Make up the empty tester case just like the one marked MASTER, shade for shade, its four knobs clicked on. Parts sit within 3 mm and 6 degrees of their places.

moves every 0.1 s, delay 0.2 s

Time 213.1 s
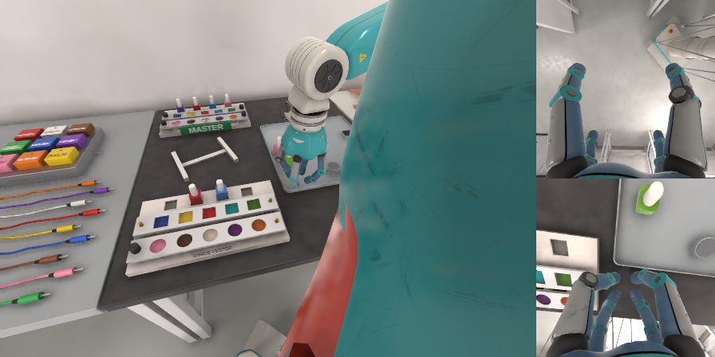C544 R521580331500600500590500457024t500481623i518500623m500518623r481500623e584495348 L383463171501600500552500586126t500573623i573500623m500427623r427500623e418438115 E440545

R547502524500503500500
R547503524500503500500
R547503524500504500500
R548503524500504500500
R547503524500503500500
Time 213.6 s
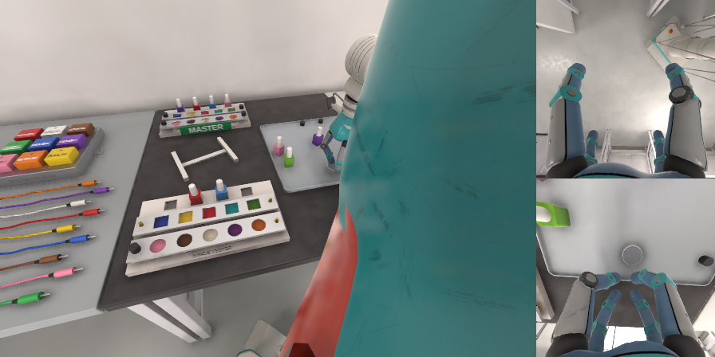C544 R545581343500600500588500453024t500481623i518500623m500518623r481500623e593471347 L383463171501600500552500586126t500573623i573500623m500427623r427500623e418438115 E440545

R543502522500503500500
R536501518
R527501513500502500500
R515500508
R507500504
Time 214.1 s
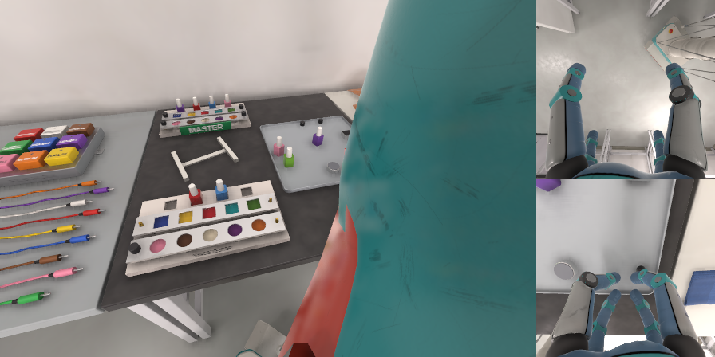C544 R572583356500600500585500447024t500481623i518500623m500518623r481500623e592460348 L383463171501600500552500586126t500573623i573500623m500427623r427500623e418438115 E440545

R503500501
R501499500
hold
hold
hold
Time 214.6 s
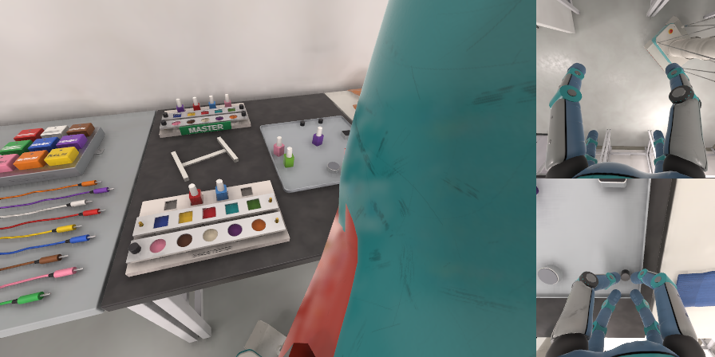C544 R576583358500600500584500446024t500481623i518500623m500518623r481500623e592459348 L383463171501600500552500586126t500573623i573500623m500427623r427500623e418438115 E440545

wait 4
R499500500
Re507503496
Re510505494
R501499499e514505491
Re515507490
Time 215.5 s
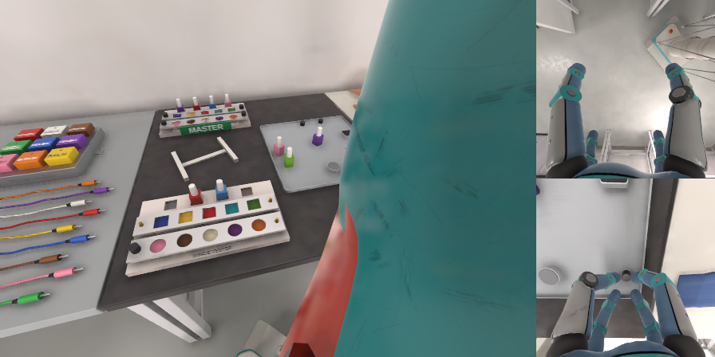C544 R576583358500600500585500447024t500481623i518500623m500518623r481500623e593460347 L383463171501600500552500586126t500573623i573500623m500427623r427500623e418438115 E440545

Re518510487
Re521512484
R501499500500500501500e523514481
Re522517479
R500499500e522520478
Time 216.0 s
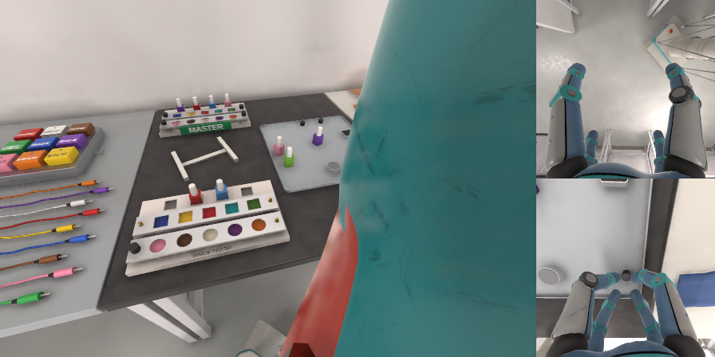C544 R576583358500600500584500446024t500481623i518500623m500518623r481500623e602464341 L383463171501600500552500586126t500573623i573500623m500427623r427500623e418438115 E440545

Re521522476
R500498500e519526474
Re517527473
Re512525477
R500499500
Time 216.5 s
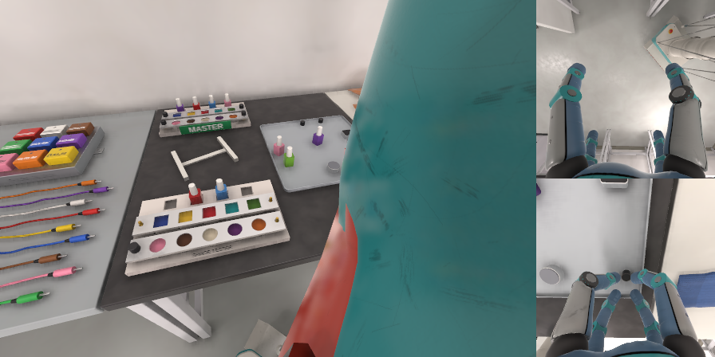C545 R574584357500600500586500448024t500481623i518500623m500518623r481500623e612477328 L386464165501600500549500587126t500573623i573500623m500427623r427500623e423440110 E440545

hold
hold
hold
hold
R502502499t500499500i501500500m500502500r499500500
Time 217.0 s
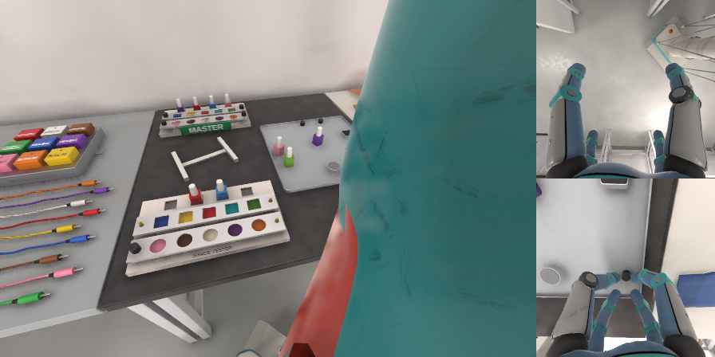C544 R576583358500600500584500446024t500481623i518500623m500518623r481500623e616481322 L383463171501600500552500586126t500573623i573500623m500427623r427500623e418438115 E440545

R502505499
R502509499
R501511500
R501511500
R500509500
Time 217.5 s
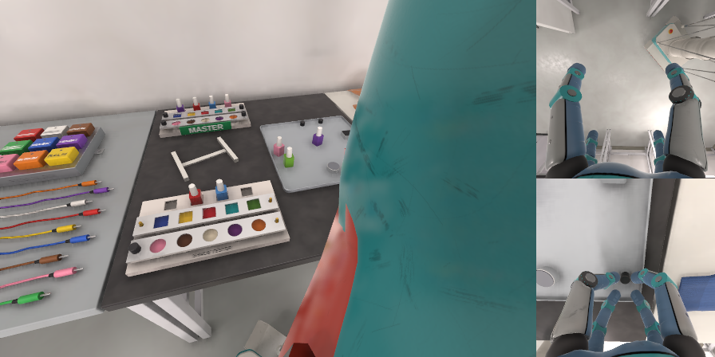C544 R577586358500600500584500446026t500480623i519500623m500520623r481500623e616483322 L383463171501600500552500586126t500573623i573500623m500427623r427500623e418438115 E440545

R500506500
R500503501
R501501500
hold
hold
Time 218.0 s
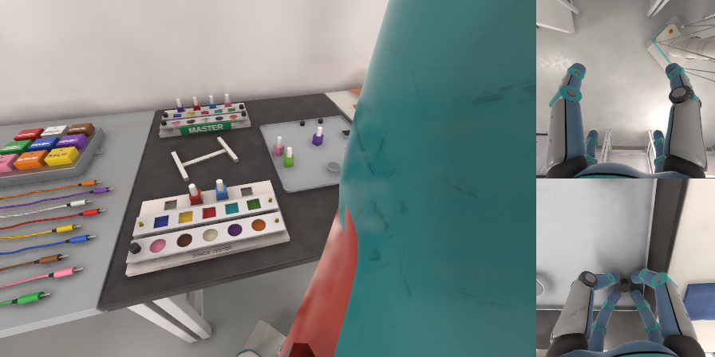C544 R577591358500600500584500446026t500480623i519500623m500520623r481500623e615487322 L383463171501600500552500586126t500573623i573500623m500427623r427500623e418438115 E440545

R500499500
Rt500503500i496500500m500496500r504500500
Rt500504500i495500500m500495500r505500500
Rt500504500i495500500
Rt500504500i495500500m500495500r505500500
Rt500504500i495500500m500495500r505500500
Rt500504500i495500500m500495500r505500500
Rt500504501i499500500m500495500r501500500
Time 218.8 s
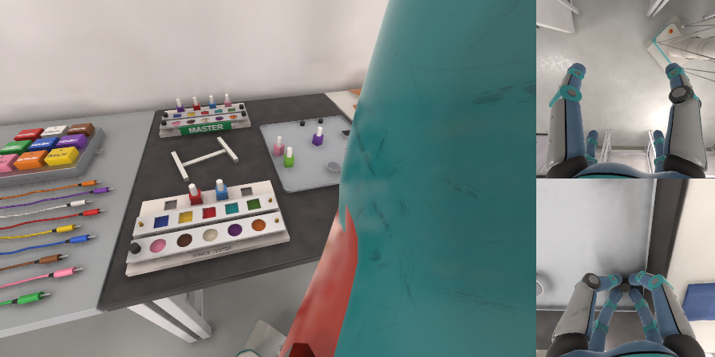C544 R577591358500600500584500446017t500485623i514500623m500515623r485500623e615487322 L383463171501600500552500586126t500573623i573500623m500427623r427500623e418438115 E440545

Rt500502499i495500498m500495498r505500498
Rt500507496i487500493m500488493r513500493
Rt500512492i480500488m500482488r520500488
R500499500t500513492i480500487m500481488r520500487
R500496500m500482489
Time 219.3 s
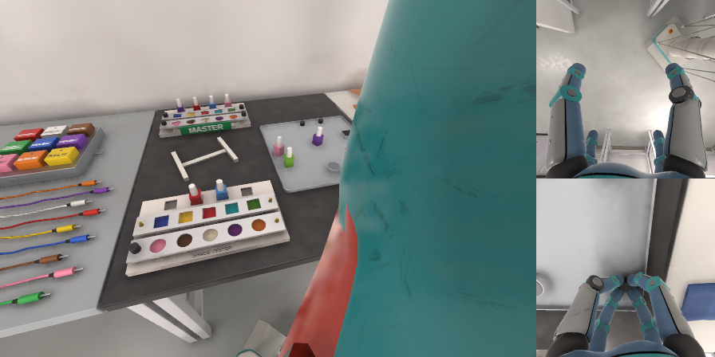C544 R577591358500600500584500446011t500487623i512500624m500512623r488500624e615487322 L383463171501600500552500586126t500573623i573500623m500427623r427500623e418438115 E440545

R500492499i481500488r519500488
R498488498
R494486497
R485488492
R475491486e498507500
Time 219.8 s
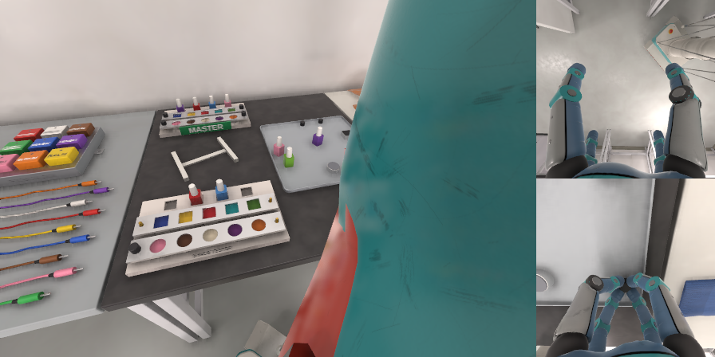C544 R576588358500600500584500446009t500488622i511500623m500511623r489500623e615485322 L383463171501600500552500586126t500573623i573500623m500427623r427500623e418438115 E440545

R465493480
R459494477
R457495477
R457495477
R457495476
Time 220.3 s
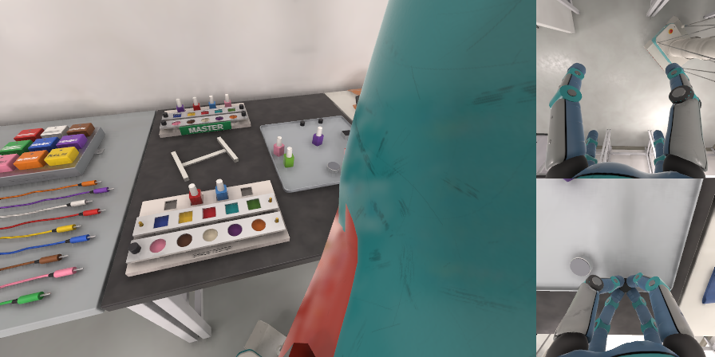C544 R561584350500600500584500446009t500488622i511500623m500511623r489500623e614488323 L383463171501600500552500586126t500573623i573500623m500427623r427500623e418438115 E440545

R457495476500500500500
R457496477
R457496477
R457495477
R457495477
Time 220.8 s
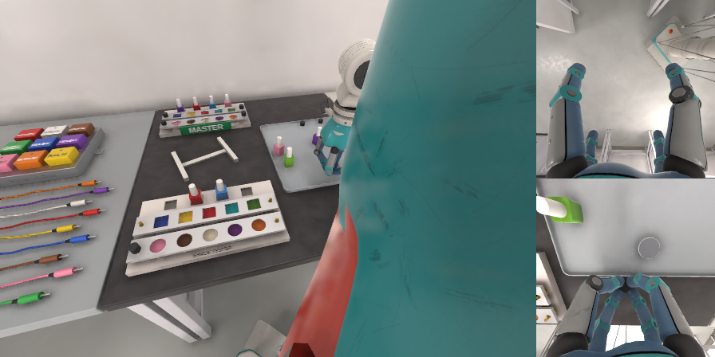C544 R536582337500600500584500446009t500488622i511500623m500511623r489500623e604503327 L383463171501600500552500586126t500573623i573500623m500427623r427500623e418438115 E440545

R457496477
R458496477
R465496480
R472497485
R482498490
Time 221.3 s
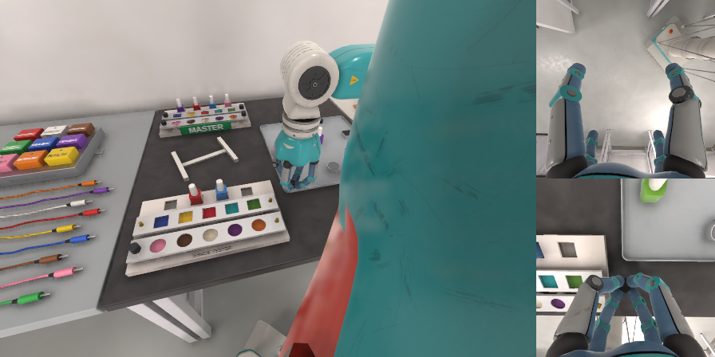C544 R512580325500600500584500446009t500488622i511500623m500511623r489500623e584521330 L383463171501600500552500586126t500573623i573500623m500427623r427500623e418438115 E440545

R490498494e489509496
Re495505496
R499499499
hold
hold
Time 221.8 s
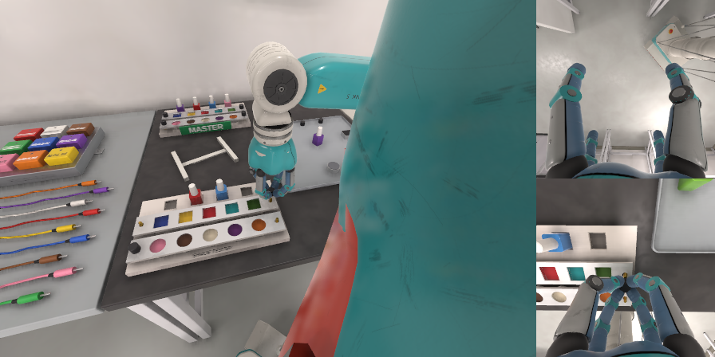C544 R503579320500600500584500446009t500488622i511500623m500511623r489500623e575528329 L383463171501600500552500586126t500573623i573500623m500427623r427500623e418438115 E440545

hold
R501501500500500499500t500520486i471499478m500472479r529499478
R501504501t500529476i461499461m500462462r539499462
R500509501500500499500t500529475i460499459m500461460r540499460
R500512500
R500508500t500528476
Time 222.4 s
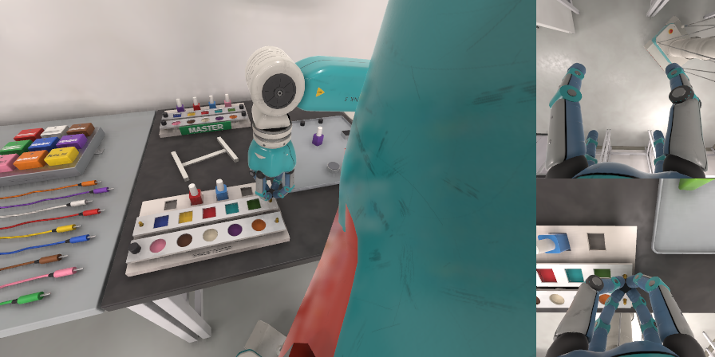C544 R503581321501600500584499446008t500489622i511500622m500510622r489500622e574528329 L383463171501600500552500586126t500573623i573500623m500427623r427500623e418438115 E440545

R500503500
R500501500
hold
hold
hold
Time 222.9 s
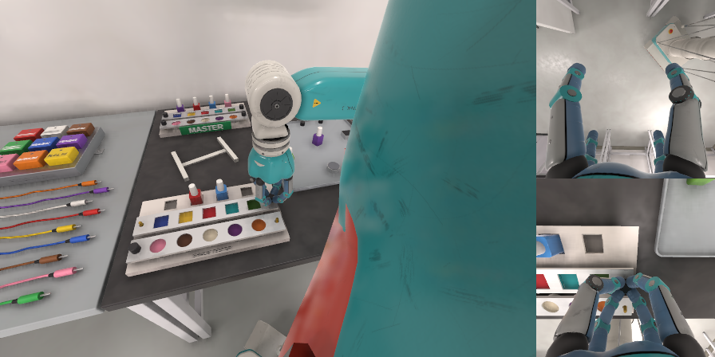C544 R503584320501600500584499447008t500489621i510500622m500511622r489500622e574529328 L383463171501600500552500586126t500573623i573500623m500427623r427500623e418438115 E440545

R501502500
R501506500
R500507500
R500508500
R501508500
R501506500
R501503500
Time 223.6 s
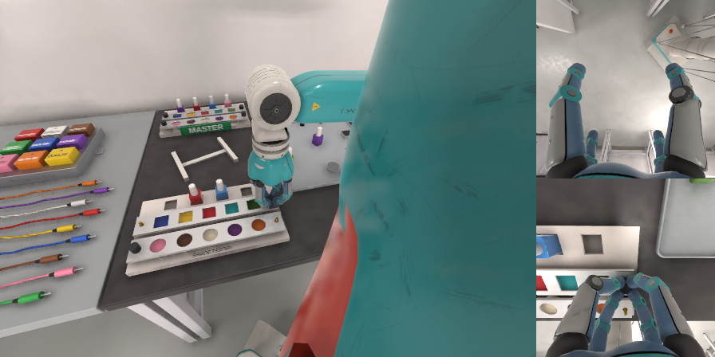C544 R503586321501600500585499447008t500490621i510500622m500511622r489500622e574529328 L383463171501600500552500586126t500573623i573500623m500427623r427500623e418438115 E440545

R501500500
R501497500
R501494500
hold
hold
hold
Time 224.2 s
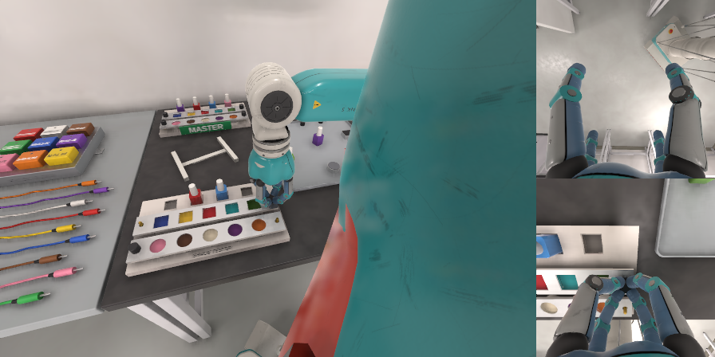C544 R503585320501600500584499446008t500489621i510500622m500510622r489500622e574529328 L383463171501600500552500586126t500573623i573500623m500427623r427500623e418438115 E440545

Rt500516490i476500483m500476483r525500483
Rt500499500i499500500m500499500r501500500
R500495501t500499500i501500500m500501500r499500500
Rt500498500i502500500m500502500r498500500
R500497500t500497499i503500499m500503499r498500499
hold
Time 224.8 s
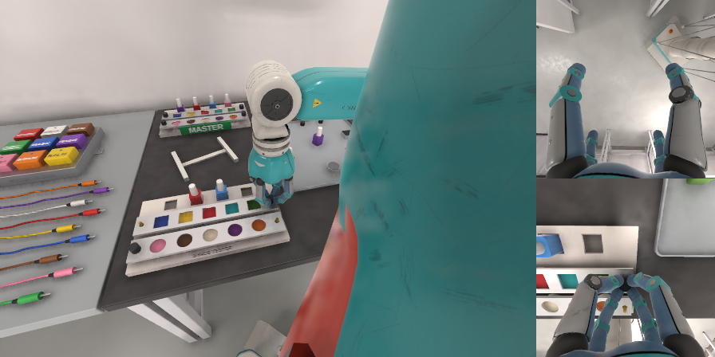C544 R503584320501600500584499446013t500487622i512500623m500513623r486500624e574529328 L383463171501600500552500586126t500573623i573500623m500427623r427500623e418438115 E440545

Rt500499500r499500499
Ri503500500m500503500r497500499
Rt500499501i503500500r497500500
Rt500498502i503500501m500503501
Rt500497501r498500501
R500498500
R500496500i501500500
R501494500
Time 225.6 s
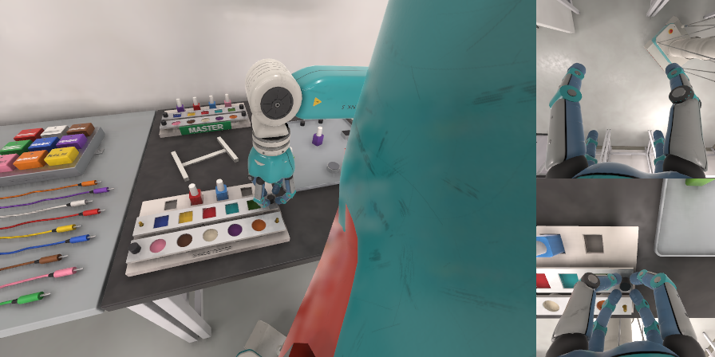C544 R503584320501600500584499446022t500483623i518500623m500518623r482500623e574528328 L383463171501600500552500586126t500573623i573500623m500427623r427500623e418438115 E440545

R501490501
R501485502
R503482508e501485516
R507482519e506477521
R510486531
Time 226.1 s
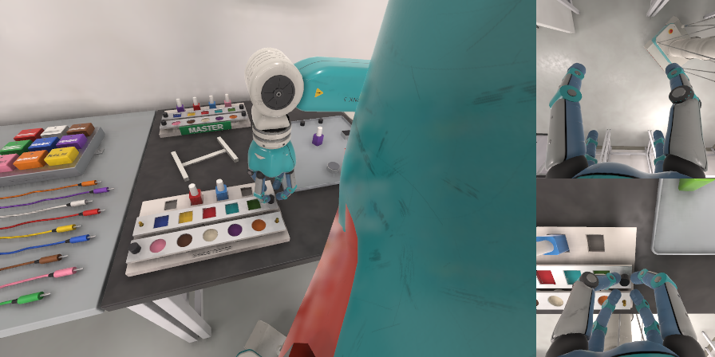C544 R503580321501600500584499446023t500482623i518500623m500518623r482500623e574527330 L383463171501600500552500586126t500573623i573500623m500427623r427500623e418438115 E440545

R513491540
R515496545
R516499547
R516501547
R515502548
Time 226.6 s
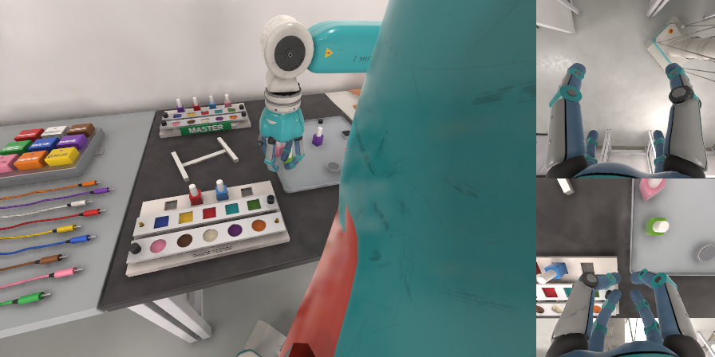C544 R509574339501600500584499446023t500482623i518500623m500518623r482500623e580515339 L383463171501600500552500586126t500573623i573500623m500427623r427500623e418438115 E440545

R515503547
R515503547501500501500
R515503548
R516503547e497496505
R515503547
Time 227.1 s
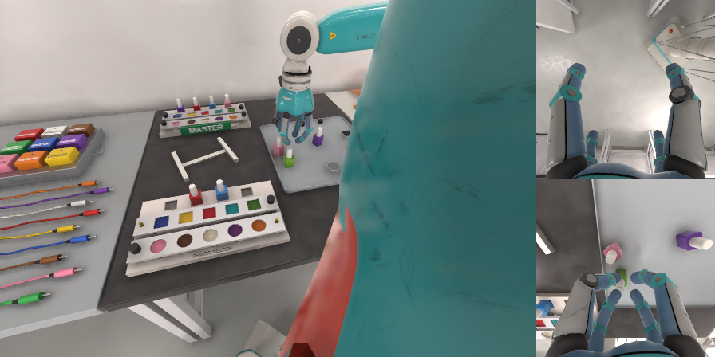C544 R518576365501600500584499446023t500482623i518500623m500518623r482500623e584506343 L383463171501600500552500586126t500573623i573500623m500427623r427500623e418438115 E440545

R515505547
R515505548500500501500
R516506547
R514506543
R512506535
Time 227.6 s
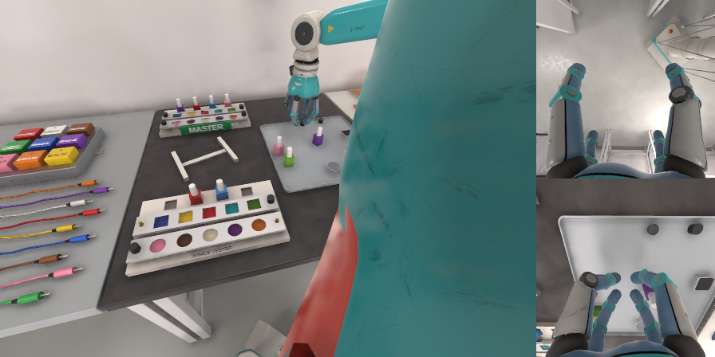C544 R527579391500600499584500446023t500482623i518500623m500518623r482500623e580504347 L383463171501600500552500586126t500573623i573500623m500427623r427500623e418438115 E440545

R508506524
R505505513
R503503505
R501501501
R500500500
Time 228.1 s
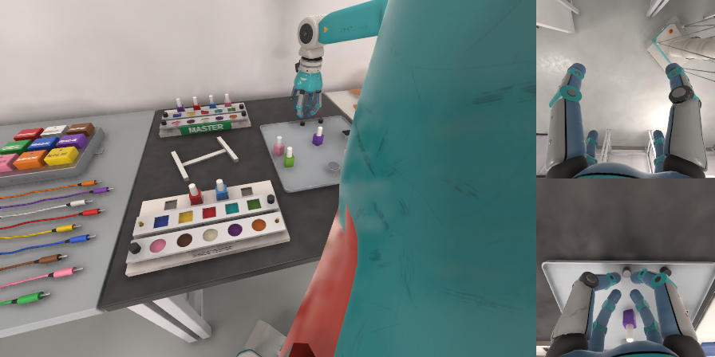C544 R533583407500600499584500446023t500482623i518500623m500518623r482500623e570505350 L383463171501600500552500586126t500573623i573500623m500427623r427500623e418438115 E440545

hold
hold
hold
R501502499t500504500i496500500m500495500r505500500
R501505499
R500508500t500504500i496500500m500495500r505500500
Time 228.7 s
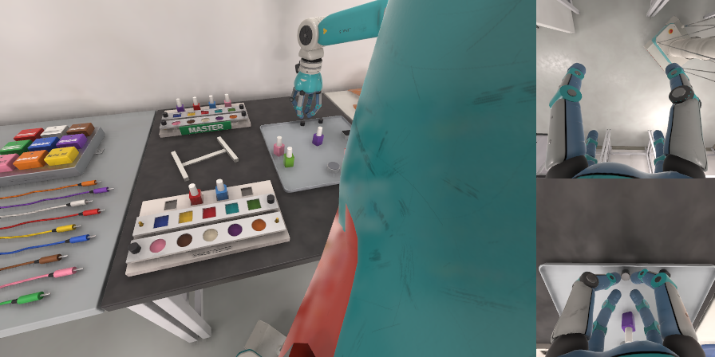C544 R533584408500600500584500446023t500482623i518500623m500518623r482500623e570505350 L383463171501600500552500586126t500573623i573500623m500427623r427500623e418438115 E440545

R500508501t500504500i495500500m500495500r505500500
R500508500t500504500i495500500m500495500r505500500
R501508500t500504500i495500500m500495500r505500500
R501506500t500504501i495500500m500494500r506500500
R500503500t500504501i495500500m500494500r506500500
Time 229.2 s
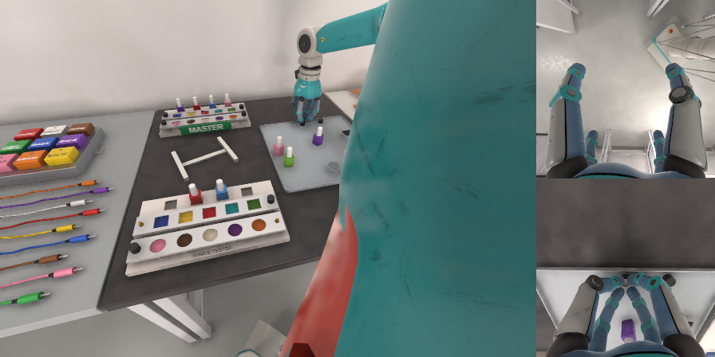C544 R533589407500600500584500446009t500488623i512500623m500511623r489500623e567507350 L383463171501600500552500586126t500573623i573500623m500427623r427500623e418438115 E440545

Rt500501499i497500498m500496498r504500498
Rt500502498i495500497m500494496r505500496
hold
R501502499
R501502498m500495497
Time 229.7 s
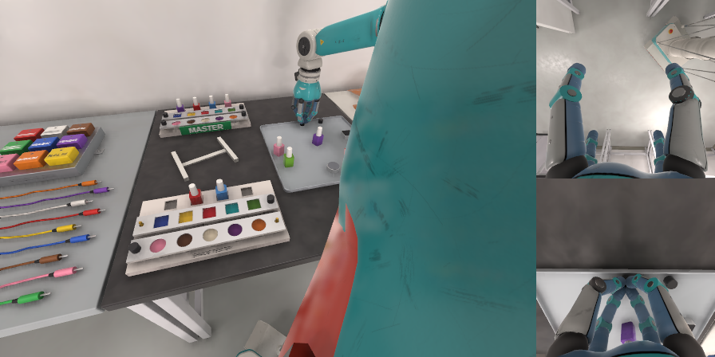C544 R533589408500600500584500446004t500491623i509500623m500508624r491500623e566508350 L383463171501600500552500586126t500573623i573500623m500427623r427500623e418438115 E440545

R501502496
R502502493
R503502491
R503502491
R503502493
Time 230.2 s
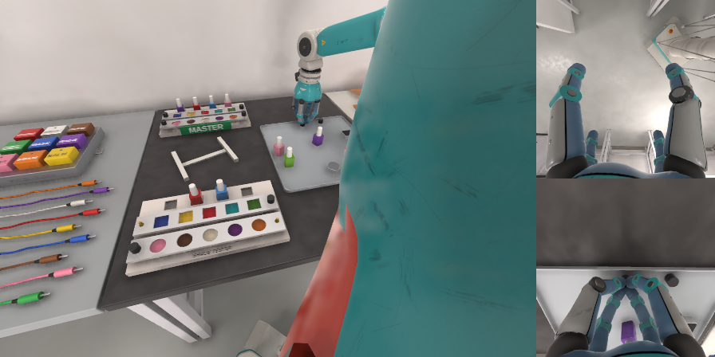C544 R533589406500600500584500447003t500491623i509500623m500508623r492500623e568508349 L383463171501600500552500586126t500573623i573500623m500427623r427500623e418438115 E440545

R502502495
hold
hold
R502502498
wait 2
Rt500500499i497500498m500497498r503500498
Rt500496500i503500499m500503499r498500499
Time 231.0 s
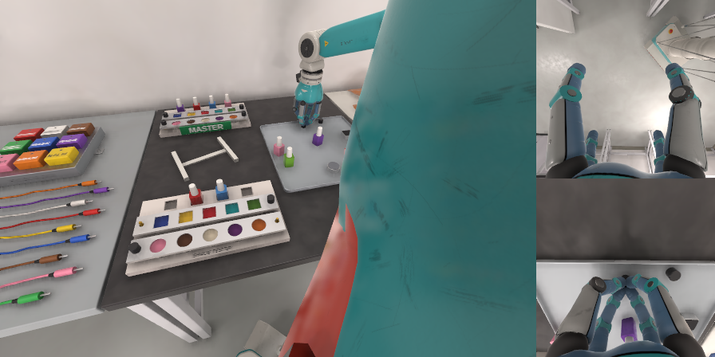C544 R534589404500600500584500446003t500491623i509500623m500508623r491500623e571508349 L383463171501600500552500586126t500573623i573500623m500427623r427500623e418438115 E440545

R501501498t500491500i508500500m500509500r491500500
Rt500490501i510500501m500512501r489500501
Rt500491501i510500501r490500501
Rt500496501i506500501
Ri502500500r498500500
hold
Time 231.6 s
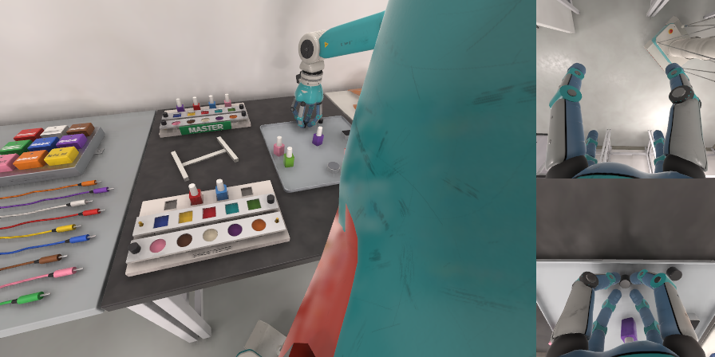C544 R534590404500600500584500446025t500480623i519500623m500518623r482500623e571508348 L383463171501600500552500586126t500573623i573500623m500427623r427500623e418438115 E440545

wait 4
R501499500
R501500501
R500501501
R500502500
R500501500
R500500500
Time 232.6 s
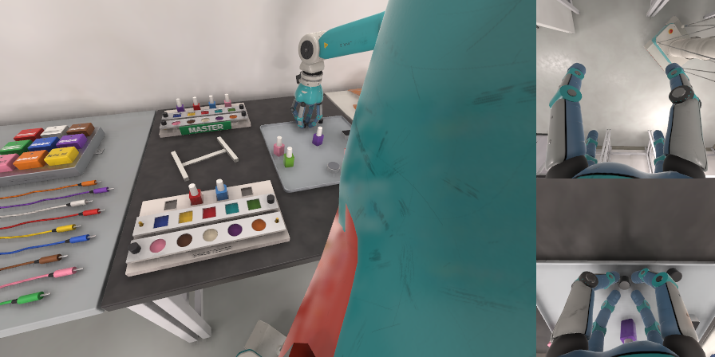C544 R534591404500600500584500446027t500480623i520500623m500520623r480500623e570508348 L383463171501600500552500586126t500573623i573500623m500427623r427500623e418438115 E440545

hold
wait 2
Rt500506500i496500500m500495500r504500500
hold
Rt500506500i496500500m500495500r504500500
Rt500506499i495500500m500494499r504500500
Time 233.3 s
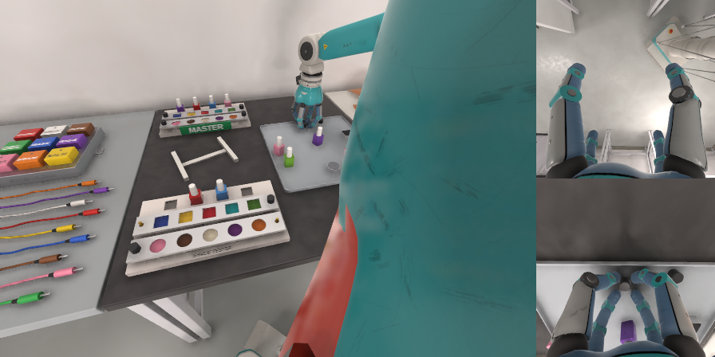C544 R534591404500600500584500446022t500483624i518500623m500518623r482500623e570508348 L383463171501600500552500586126t500573623i573500623m500427623r427500623e418438115 E440545

Rt500506500i495500500m500494500r504500500
Rt500505500i495500500m500495500r504500500
Rt500500499i495500500m500500499r505500500
Rt500499499i500500499m500500499r505500500
Rt500508496i492500496m500490495r507500496
Rt500513494i485500492m500482492r513500492
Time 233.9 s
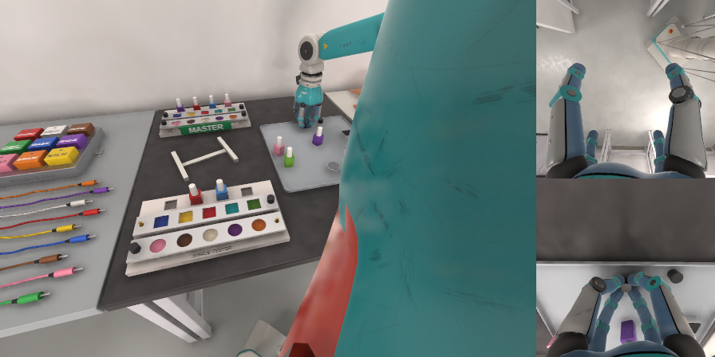C544 R534591404500600500584500446012t500488624i513500624m500514624r487500624e570508348 L383463171501600500552500586126t500573623i573500623m500427623r427500623e418438115 E440545

Rt500515493i482500490m500480490r515500490
Rt500511495i485500492m500484492r512500493
R500497500i486500492m500484491
R500494500t500511494m500483491r512500493
R500489498i485500492r513500493e505499498
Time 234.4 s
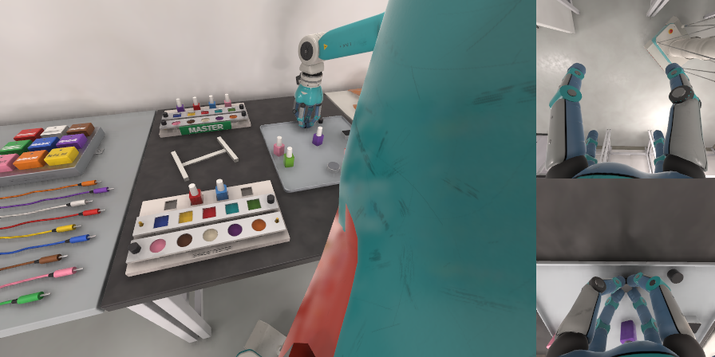C544 R534591404500600500584500446009t500490624i512500623m500513624r489500623e570508348 L383463171501600500552500586126t500573623i573500623m500427623r427500623e418438115 E440545

R498484496
R493481491t500512493i484500491m500482490r514500492
R485480483
R476482473
R469485465t500513493i483500490m500481489r515500491
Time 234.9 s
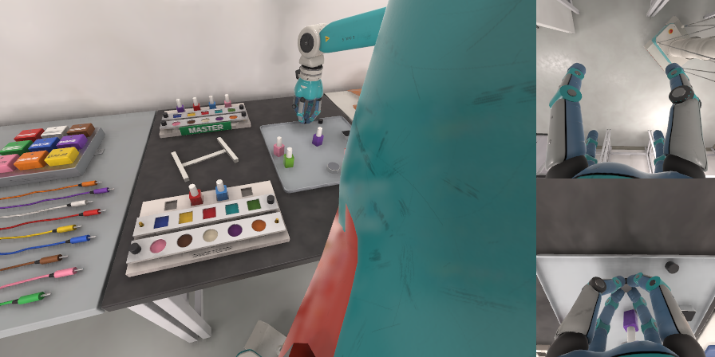C544 R532585402500600500584500446009t500490624i512500623m500513624r489500623e573507348 L383463171501600500552500586126t500573623i573500623m500427623r427500623e418438115 E440545

R466488461
R464490460
R463492460i482500490m501480489r516500491e489512498
R464493460t500514492i482500489m501480488r516500490e485515497
R464494460m501479488
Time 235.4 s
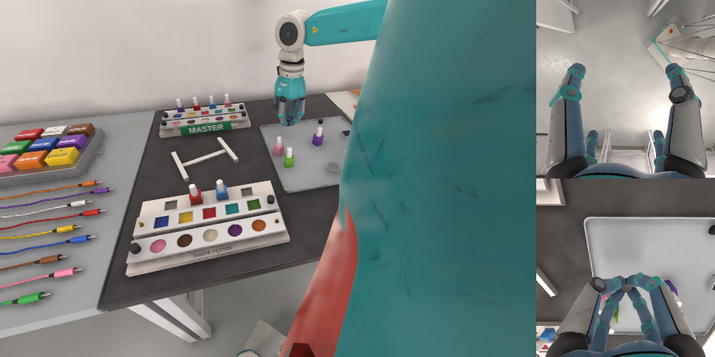C544 R515578384500600500584500446009t500490623i512500623m500513624r489500622e575506348 L383463171501600500552500586126t500573623i573500623m500427623r427500623e418438115 E440545

R464494460i481500489m501479488r517500490
R463495459
R463495460i480500488m501478487
R464495460
R464496460e466518491
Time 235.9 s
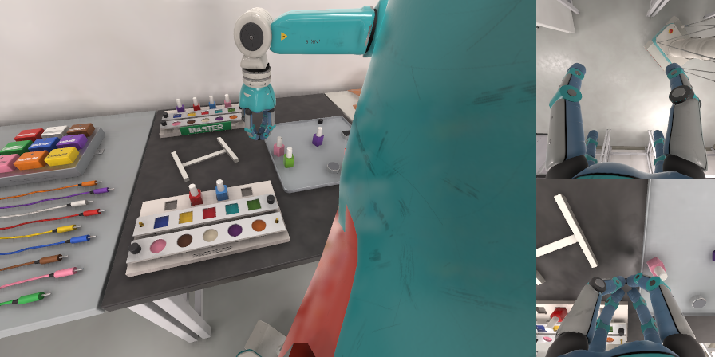C544 R494575363500600500584500446009t500490623i512500623m500512624r489500622e564514346 L383463171501600500552500586126t500573623i573500623m500427623r427500623e418438115 E440545

R463496460e463518489
R464496460e462515488
R464497460e461511489
R463497460e459503493
R463498460e458501491
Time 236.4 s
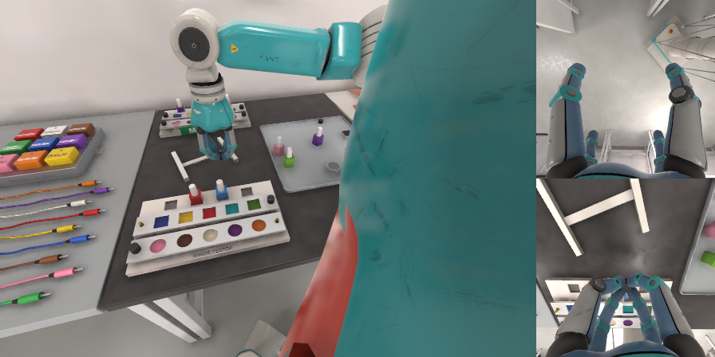C544 R473573341500600500584500447009t500490623i512500623m500512624r489500622e545523342 L383463171501600500552500586126t500573623i573500623m500427623r427500623e418438115 E440545

R463498459e457499489
R464500459e457497487
R464501460m501479488
R468505465499501500500m501479488
R475511473m501479488
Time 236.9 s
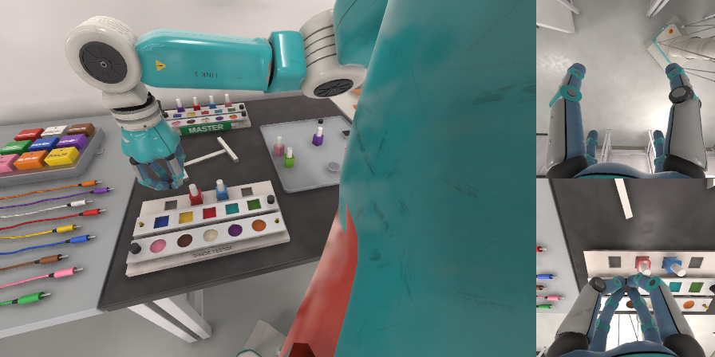C544 R452573319500600500585500447009t500490623i512500623m500512624r489500622e522523337 L383463171501600500552500586126t500573623i573500623m500427623r427500623e418438115 E440545

R485513484m501479488
R494511493m501479488
R499507498m501479488
Rm501479487
Rm501479487
